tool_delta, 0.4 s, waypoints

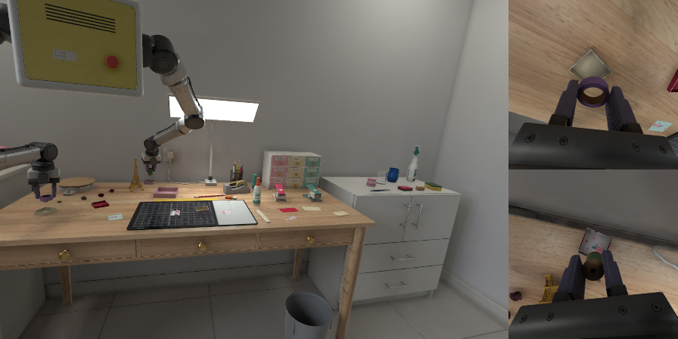R -588 366 1468, -22 93 30, 80 0 59, 27. L -811 379 977, -2 100 -1, 83 2 56, 40. Base. Camera 1221, 2 22 98, 100 -7 0

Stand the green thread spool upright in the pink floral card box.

R504500503500500500495 L499500500500500500496 B500500500
